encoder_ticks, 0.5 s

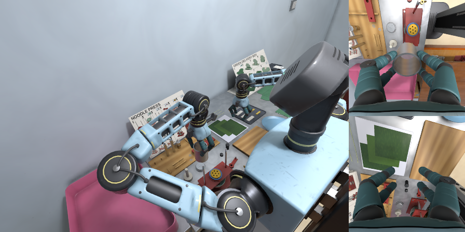R joints 104 68 -106 111 -87 85 30, 443 -298 176, 0 0 -100, -98 -22 0, 46, tips 18 -31 131, 19 31 131, -19 31 131, -19 -31 131. L joints 117 43 -90 126 -63 94 -96, 328 103 309, 0 1 -100, -100 0 0, 37, tips 20 26 130, 19 -27 131, -19 -28 131, -19 29 131. Torso joints 691. Base. Camera -33 374 832, 71 -36 -61, -56 -81 -17
3227,2824,843,3312,1063,3015,2384,46,18,-31,131,19,31,131,-19,31,131,-19,-31,131,3379,2532,1028,3480,1326,3114,957,37,20,26,130,19,-27,131,-19,-28,131,-19,29,131,691,0,0,2048

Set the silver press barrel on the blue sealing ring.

3227,2824,843,3312,1064,3015,2384,47,18,-32,130,19,32,131,-19,31,131,-19,-31,131,3329,2442,969,3519,1243,3015,1059,22,19,2,121,20,11,112,-18,10,113,-18,-10,113,691,0,0,2048
